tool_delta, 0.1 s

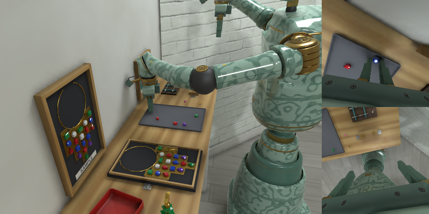R 260 257 1151, 0 100 0, 25 0 97, 110. L -64 535 946, 1 100 0, 1 0 100, 19. Base. Camera 558, -2 49 87, 100 4 0

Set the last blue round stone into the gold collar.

R500500500 L501500505500500499500 B500500500
